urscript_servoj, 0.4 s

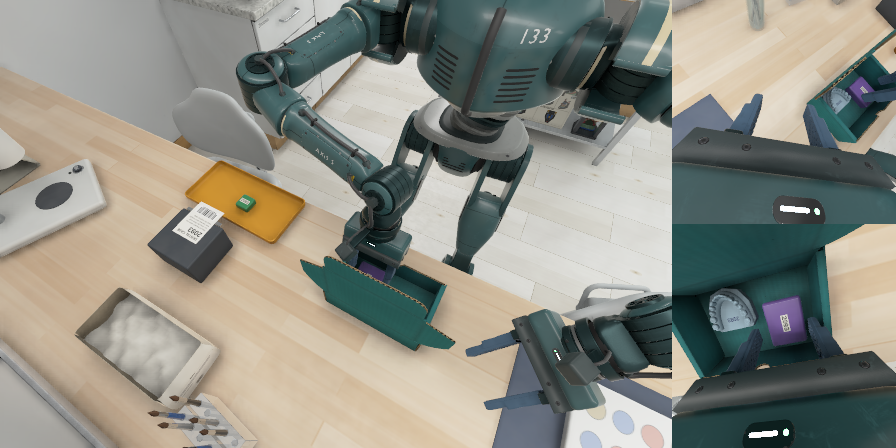R joints 88 22 -98 98 75 -79 80, 474 -39 57, 21 0 -98, -1 -100 -1, 65. L joints 82 57 -86 95 98 -45 -18, 573 193 131, 44 -55 -71, -77 -63 1, 58. Torso joints 394. Base. Camera 730 66 646, -45 -31 -83, -50 86 -5
servoj([1.5350, 0.3771, -1.7114, 1.7189, 1.3056, -1.3774, 1.3979]) # right
rq_move(105) # right
servoj([1.4292, 0.9896, -1.5007, 1.6622, 1.7126, -0.7800, -0.3086]) # left
rq_move(121) # left
set_torso([0.394])
set_base([0.000, 0.000, 0.0000])

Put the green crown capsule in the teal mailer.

servoj([1.6420, 0.4881, -1.6480, 1.8318, 1.4149, -1.4632, 1.3710]) # right
servoj([1.4233, 0.9875, -1.5034, 1.6609, 1.7078, -0.7734, -0.3086]) # left
set_torso([0.397])
